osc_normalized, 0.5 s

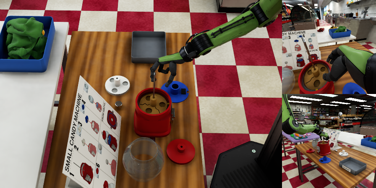R 465 -321 203, 47 33 -82, 58 -82 0, 44, tips 15 17 124, 24 76 126, 6 76 125, -10 40 66. Base. Camera 993 611 1406, -27 -58 -77, -91 42 1

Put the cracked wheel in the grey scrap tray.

[0.218, 0.162, -0.165, -0.003, 0.003, 0.058, 0.09, 0.000, 0.000, 0.000, 0.000, 0.000, 0.000, 0.000, 0.000, 0.000, 0.000, 0.000, 0.000, 0.000, 0.000, 0.000]
